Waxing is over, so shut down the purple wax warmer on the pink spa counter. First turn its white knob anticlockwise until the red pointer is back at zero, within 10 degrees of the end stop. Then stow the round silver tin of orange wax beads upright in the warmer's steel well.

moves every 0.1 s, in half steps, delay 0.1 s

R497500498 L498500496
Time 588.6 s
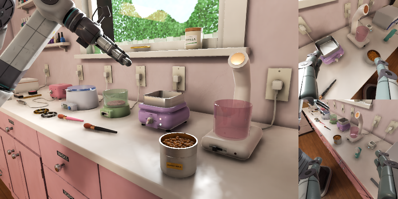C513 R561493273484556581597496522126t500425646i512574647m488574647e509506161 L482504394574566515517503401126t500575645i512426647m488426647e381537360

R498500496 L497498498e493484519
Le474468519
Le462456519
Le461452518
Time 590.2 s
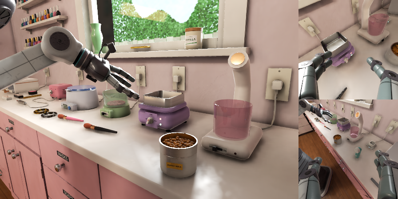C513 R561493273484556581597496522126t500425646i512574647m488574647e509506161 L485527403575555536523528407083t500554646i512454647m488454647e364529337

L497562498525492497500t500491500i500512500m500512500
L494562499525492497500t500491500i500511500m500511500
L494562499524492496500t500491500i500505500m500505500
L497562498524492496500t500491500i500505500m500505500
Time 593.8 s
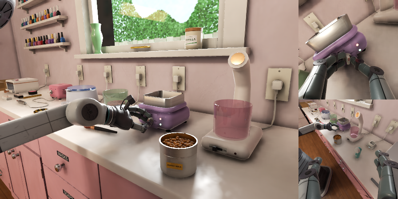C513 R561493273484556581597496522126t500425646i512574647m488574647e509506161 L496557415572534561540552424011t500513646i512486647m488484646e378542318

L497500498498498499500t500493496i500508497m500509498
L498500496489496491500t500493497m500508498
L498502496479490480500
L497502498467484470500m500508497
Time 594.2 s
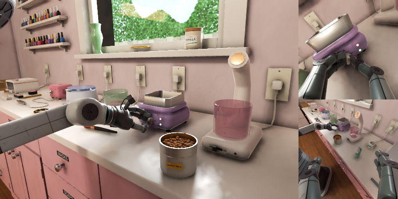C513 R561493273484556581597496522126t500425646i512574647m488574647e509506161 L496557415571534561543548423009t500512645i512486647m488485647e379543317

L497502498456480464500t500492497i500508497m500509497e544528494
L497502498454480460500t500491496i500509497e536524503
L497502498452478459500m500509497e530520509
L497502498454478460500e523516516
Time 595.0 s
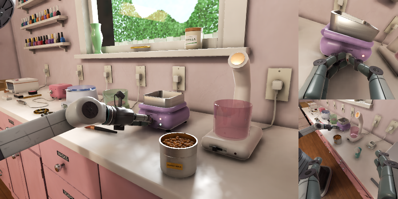C513 R561493273484556581597496522126t500425646i512574647m488574647e509506161 L496557415572533561570467436003t500510644i512487647m488491645e383545312

L497502498453478462500e524516515
L496504500453478462500e519516519
L496504500454478460500e518514520
L497504501454476460500t500496498i500506498m500503498e518516520
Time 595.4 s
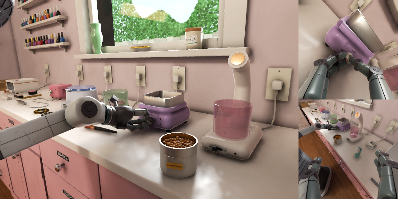C513 R561493273484556581597496522126t500425646i512574647m488574647e509506161 L495557415572534561562430466004t500510644i512487647m488490646e383545312

L497504501453476462500t500497499i500504498m500502499e528518512
L497506501453478462500e531520510
L499506502456478461500e527520514
L499506502464482471500t500495498i500507497m500503499e524518519
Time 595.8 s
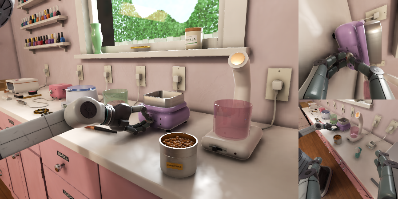C513 R561493273484556581597496522126t500425646i512574647m488574647e509506161 L495557415572534561540408504005t500511644i512486647m488490646e383545312

L499506502473488479500e524518519
L501506503486494489500t500493497i500508497m500504498
hold
hold
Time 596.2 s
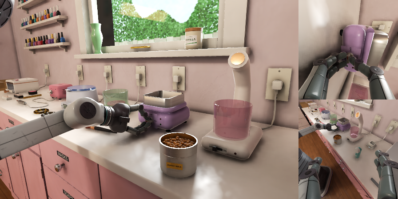C513 R561493273484556581597496522126t500425646i512574647m488574647e509506161 L495557415572533561522406525005t500511644i512488646m488490646e382545312

Lt500494498i500505498m500503499
Lt500510504i500490503m500488504
Lt500534505i500470505m500466505
L501504503t500550503i500450502m500455504
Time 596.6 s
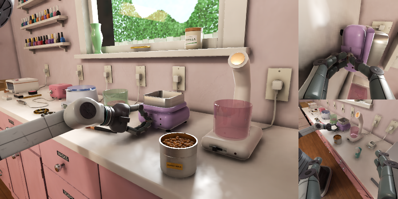C513 R561493273484556581597496522126t500425646i512574647m488574647e509506161 L495557415572533561522406525005t500511644i512488646m488489646e383545312

Lt500545500i500456499m500454498
Lt500542494i500457495m500457495
Lt500519496i500458491m500458491
Lt500507498i500456488m500458489
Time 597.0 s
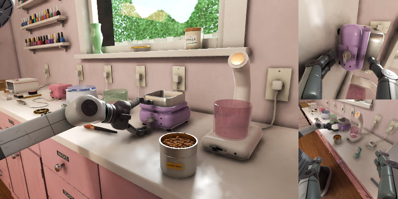C513 R561493273484556581597496522126t500425646i512574647m488574647e509506161 L496555416572532561522405524085t500562647i512460652m488459651e384546313

Li500455485m500457486
Li500454483m500456484
Li500452481m500455482
Lt500499500i500451479m500453480
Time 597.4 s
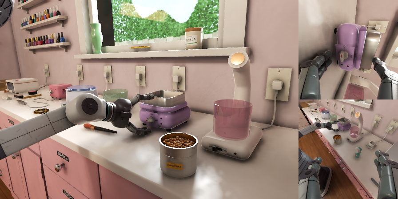C513 R561493273484556581597496522126t500425646i512574647m488574647e509506161 L496553416572531562521405523102t500569645i512450650m488449650e384546313

Li500450477m500452479
Li500450477m500452478
Li500450477m500451477
Li500450476m500450476
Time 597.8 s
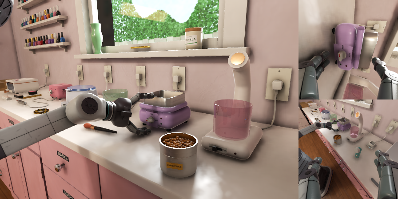C513 R561493272484556581597496522126t500425646i512574647m488574647e509506161 L496552416573529562520405522106t500568645i512445648m488444648e384546313

Li500450476m500450476
Li500449475m500450475
Lm500450475
hold
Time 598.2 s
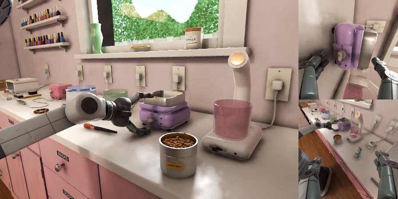C513 R561493272484556581597496522126t500425646i512574647m488574647e510506161 L496552416573529562520404522107t500568645i512444648m488443648e384546313

hold
hold
hold
hold
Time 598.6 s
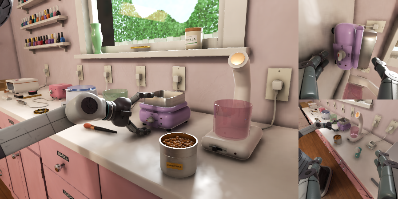C513 R561493272484556581597496522126t500425646i512574647m488574647e510506161 L496552416573529562520404522107t500568645i512443648m488443648e384546313

hold
hold
hold
hold
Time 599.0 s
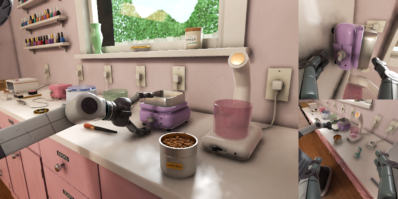C513 R561493272484556581597496522126t500425646i512574647m488574647e510506161 L496552416573529562520404522107t500568645i512443648m488443648e384546313

hold
hold
hold
hold
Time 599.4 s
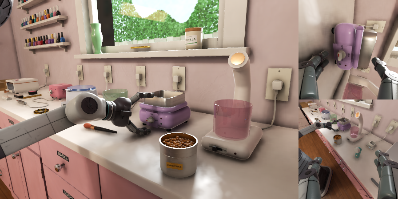C513 R561493272484556581597496522126t500425646i512574647m488574647e510506161 L496552416573529562520404522107t500568645i512443648m488443648e384546313

hold
hold
hold
hold
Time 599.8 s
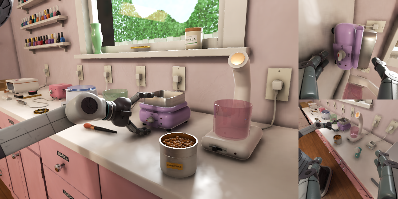C513 R561493272484556581597496522126t500425646i512574647m488574647e510506161 L496552416573529562520404522107t500568645i512443648m488443648e384546313

hold
hold
hold
hold
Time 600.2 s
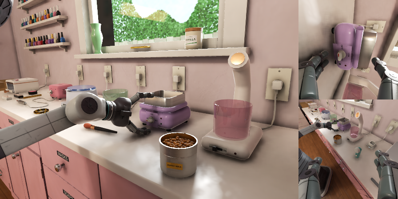C513 R561493272484556581597496522126t500425646i512574647m488574647e510506161 L496552416573529562520404522107t500568645i512443648m488443648e384546313

hold
hold
hold
hold
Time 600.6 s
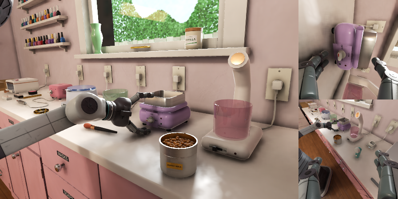C513 R561493272484556581597496522126t500425646i512574647m488574647e510506161 L496552416573529562520404522107t500568645i512443648m488443648e384546313

hold
hold
hold
hold
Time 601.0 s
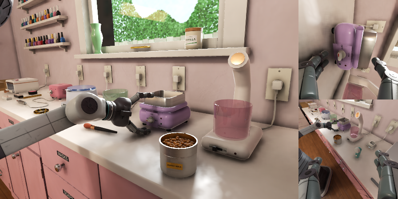C513 R561493272484556581597496522126t500425646i512574647m488574647e510506161 L496552416573529562520404522107t500568645i512443648m488443648e384546313

hold
hold
L485548491e509506508
L475544483e490494508
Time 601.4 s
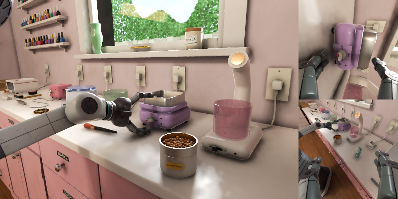C513 R561493272484556581597496522126t500425646i512574647m488574647e510506161 L496552416573529562520404522107t500568645i512443648m488443648e384546313

L463538473e471482508
L452530464e461472499
L449524462494502510500e459468498
L456520468501510517500
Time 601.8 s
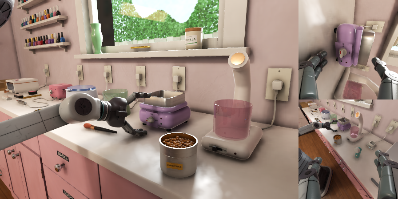C513 R561493273484556581597496522126t500425646i512574647m488574647e509506161 L492551412573529562519405522112t500568645i512439647m488438647e376540313

L469516474507520523500
L478512475510526525500i500462478m500462478
L482508472512528526500i500467480
L487506468514528527500i500472483m500469482
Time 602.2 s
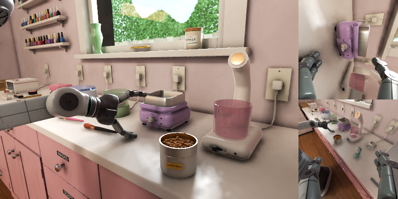C513 R561493273484556581597496522126t500425646i512574647m488574647e510506161 L488548406577533555531406513126t500568645i512424643m488426644e363528320

L494504464514528527500i500477486m500473484
L502504462513528524500i500485491m500478487e492486563
L507504462513528522500i500493496m500483489e504502554
L513502463513528522500i500501501m500489493e515518552
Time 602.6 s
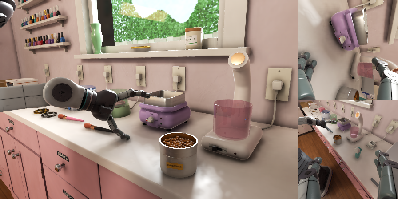C513 R561493273484556581597496522126t500425646i512574647m488574647e509506161 L489546400580542543548413495126t500568645i512406634m488415640e355518331

L518498467514528520500i500519511m500494496e524530552
L522494469514530520500i500527513m500500499e530536558
L522492471514528520500i500525511m500514507e531528575
L526492473515528518500t500499501m500522511e533516593
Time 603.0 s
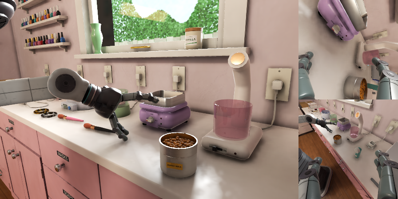C513 R561493273484556581597496522126t500425646i512574647m488574647e509506161 L493546393580551530558422476126t500568645i512418641m488408635e356519337

L526494476515528518500m500521509e535510601
L525494478515528518500i500503501m500515506e540502607
L524494477516528519500e546500605
L522494476516528519500t500500499e549494605
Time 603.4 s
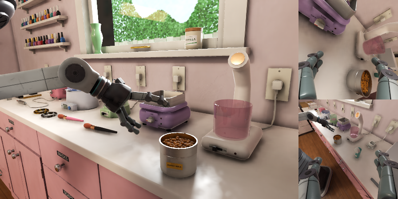C513 R561493273484556581597496522126t500425646i512574647m488574647e509506161 L499545388578559520561434456119t500567646i512432646m488430645e359518352

L520492475516528519500e552490602
L517492475515526518500
L516490474515526518500
L514490473515528518500
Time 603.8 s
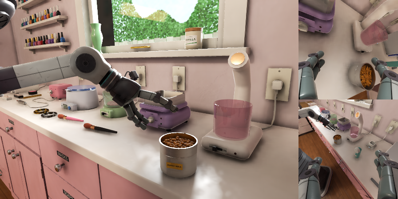C513 R561493273484556581597496522126t500425646i512574647m488574647e509506161 L504543383572568513559450437117t500567645i512433646m488433646e366515369

L513488471516528519500
L510488469516526519500
L505486465516526519500
L502486462516528517500
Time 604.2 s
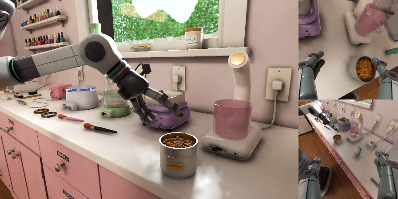C513 R561493273484556581597496522126t500425646i512574647m488574647e509506161 L507541377564577508550466420117t500567645i512433646m488433646e375510384

L502484459516528517500
L499484455517528518500
L494484452516526519500
L491486445516526519500
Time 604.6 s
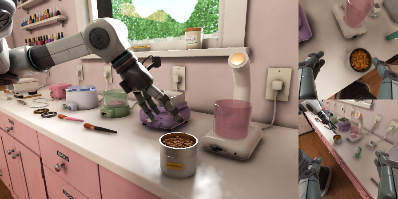C513 R561493273484556581597496522126t500425646i512574647m488574647e509506161 L508538369554584506536483408117t500567645i512433646m488433646e386503395

L491488445516526517500
L492500451513522513500
L497508463510516511500
L497508475
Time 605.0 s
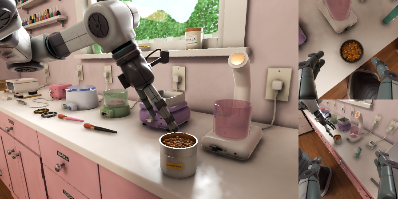C513 R561493273484556581597496522126t500425646i512574647m488574647e509506161 L506536359545589507520497402117t500567645i512433646m488433646e401495405

hold
hold
L496498495500502500500
R498500496
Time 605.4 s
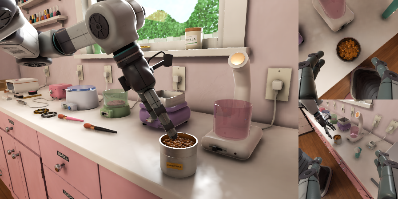C513 R561493273484556581597496522126t500425646i512574647m488574647e509506161 L506537356543590507517500401117t500567645i512433646m488433646e405492407

L500502496t500497500i500504500m500504500
L508514498t500495500i500506500m500506500
L516528500
L518536504t500497500i500506500m500505500
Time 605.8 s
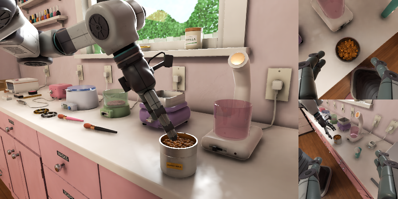C513 R561493273484556581597496522126t500425646i512574647m488574647e509506161 L507538356543590507516500401111t500565645i512436646m488436646e406491408

L518538504t500498500i500506500m500506500
L516538500t500498500i500506500e536474510
L514534499t500497500i500506500m500506500e535470512
L512528500t500497500i500506500m500506500
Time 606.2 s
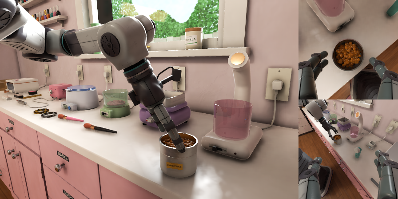C513 R561493273484556581597496522126t500425646i512574647m488574647e509506161 L511546357543590507516500401101t500561645i512443646m488443646e411488409

L507522500t500496500i500506500m500506500
L505518499t500496500i500506500m500506500
L504512498t500496500i500506500m500506500
L499506497t500496500i500506500m500506500
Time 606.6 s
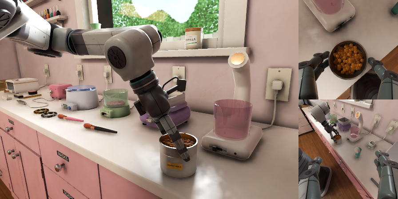C513 R561493273484556581597496522126t500425646i512574647m488574647e509506161 L514552358543590507516500401090t500557645i512450646m488449646e415485411

L498502496t500496500i500500501m500501500
Lt500495500i500499500
Lt500495500
Li500504500m500505500
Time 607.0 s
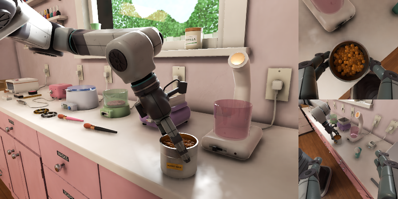C513 R561493273484556581597496522126t500425646i512574647m488574647e509506161 L514553358543590507516500401084t500553645i512452647m488452646e416484411

Lt500487500i500511500m500512500
Lt500478499i500518499m500519499
Lt500476499i500518499m500519499
Lt500474497i500519498m500520498
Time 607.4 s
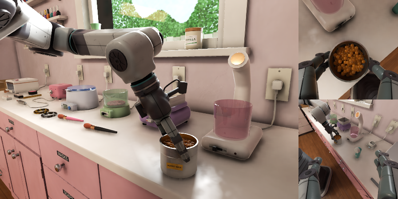C513 R561493273484556581597496522126t500425646i512574647m488574647e509506161 L514553358543590507516500401080t500551645i512454647m488454646e416484411

hold
Lt500475497i500519498m500520498
hold
hold
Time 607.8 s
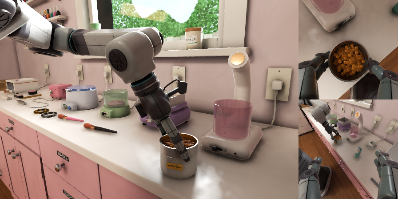C513 R561493273484556581597496522126t500425646i512574647m488574647e509506161 L514553357543590507516500401079t500550645i512454647m488454646e416484411

hold
hold
L499500497
hold
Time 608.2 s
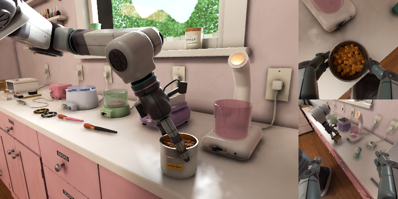C513 R561493273484556581597496522126t500425646i512574647m488574647e509506161 L514553357543590507516500401079t500550645i512454647m488454646e416484411

hold
L498496496
L498478496
L497454498
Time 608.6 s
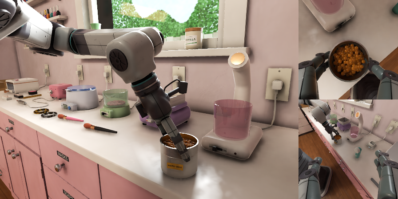C513 R561493273484556581597496522126t500425646i512574647m488574647e509506161 L514552358543590507516500401079t500550645i512454647m488454646e416484411

L497428501
L496410502
L496402510
L498402522500502500500
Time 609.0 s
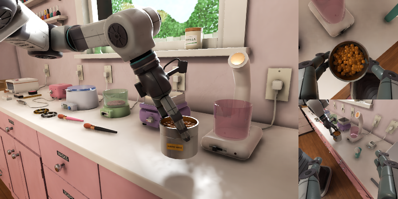C513 R561493273484556581597496522126t500425646i512574647m488574647e509506161 L514539358543590507516500401079t500550645i512454647m488454646e413486410

L499406537e491504499
L497412552500502500500
L496424568
L495438581500502500500
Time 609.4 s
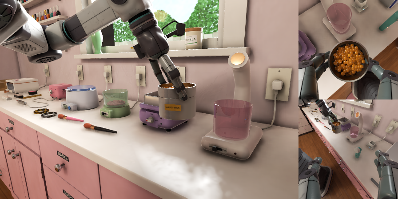C513 R561493273484556581597496522126t500425646i512574647m488574647e509506161 L514519367543590506515500401079t500550645i512454647m488454646e410489409

L496456591
L495468596500502500500
L497478597e488504497
L495486600503502499500e492498498
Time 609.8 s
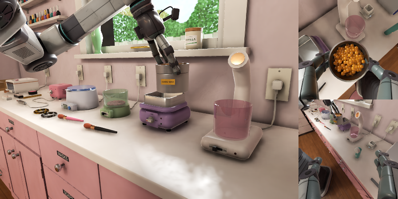C513 R561493273484556581597496522126t500425646i512574647m488574647e509506161 L514509386543590505513499401079t500550645i512454647m488454646e406495406

L495494600e496500500
L495498600500502500500e503498502
L494504602500502500500e509490505
L494510597
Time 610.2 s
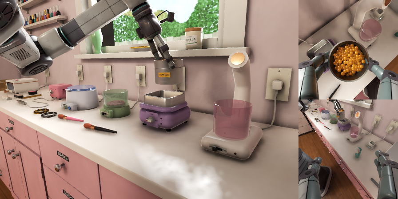C513 R561493273484556581597496522126t500425646i512574647m488574647e509506161 L513508409543590505511500401079t500550645i512454647m488454646e403497405

L496516591503502499500
L497518582
L495518562500502500500
L495516544
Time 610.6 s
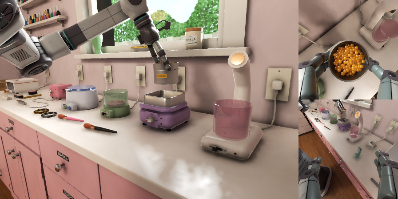C513 R561493273484556581597496522126t500425646i512574647m488574647e509506161 L513511429543590504510500400079t500550645i512454647m488454646e402497405

L496508521
L498502503
hold
hold
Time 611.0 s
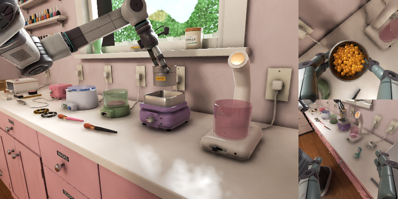C513 R561493273484556581597496522126t500425646i512574647m488574647e509506161 L513514436543590504509500400079t500550645i512454647m488454646e403497405

L496514495
L496534495
L497546498
L497548498
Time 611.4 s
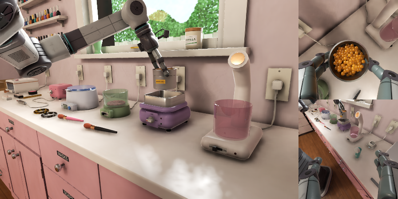C513 R561493273484556581597496522126t500425646i512574647m488574647e509506161 L513518436543590504510500400079t500550645i512454647m488454646e402499404

L496546495
L497540493
L496532495
L496528495
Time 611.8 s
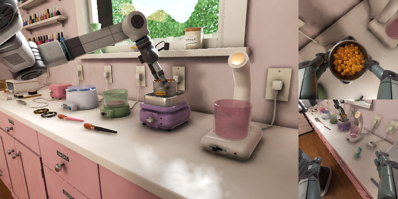C513 R561493273484556581597496522126t500425646i512574647m488574647e509506161 L513528436543590504510500400079t500550645i512454647m488454646e399501403

L498522496
L498512496e516484512
L497506493
hold
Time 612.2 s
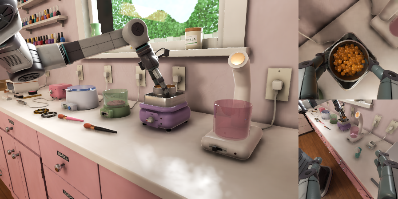C513 R561493273484556581597496522126t500425646i512574647m488574647e509506161 L513534436543590504510500400079t500550645i512454647m488454646e398502402

L499498495
hold
L498500496t500481499i500515499m500515499
L498498496t500494500i500505500m500505500
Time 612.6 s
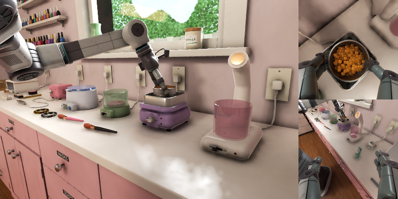C513 R561493273484556581597496522126t500425646i512574647m488574647e509506161 L513534436543590504510500400079t500550645i512454647m488454646e398501402

Lt500501500i500499500m500499500
Lt500501500i500498500
Lt500501500i500498500m500498500
Lt500501500i500498500m500497500
